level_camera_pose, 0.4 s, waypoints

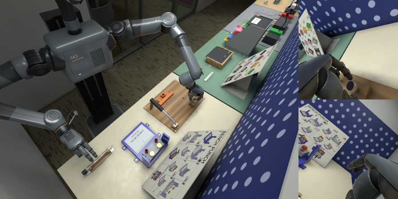R -266 735 224, 37 87 -33, 65 -50 -58, 96, tips 17 -13 122, 29 106 123, 6 107 125, -13 40 67. L 344 814 616, 0 100 0, -98 0 -20, 20, tips 17 -21 123, 26 -71 125, 6 -44 75, -13 -40 67. Base. Camera 874, 3 80 59, 100 -4 0
R434684306537587467565450442096t500500500i500500500m500500500r500500500 L586704404500600500402500480020t500500500i500500500m500500500r500500500 B500500500

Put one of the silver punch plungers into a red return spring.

R433684306 L586704404500600500402500480012t500495500i500505500m500500499
